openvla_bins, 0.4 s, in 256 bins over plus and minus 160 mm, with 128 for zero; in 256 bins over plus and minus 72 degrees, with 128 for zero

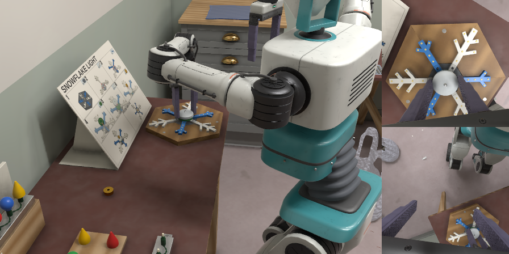R 239 -252 1326, 0 86 51, -63 39 -67, 128. L -20 -54 1428, 1 86 51, 89 -24 40, 55. Base. Camera 1529, 0 -86 -51

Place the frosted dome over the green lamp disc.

128 128 128 128 128 128 255 128 129 129 128 128 128 91 128 128 128
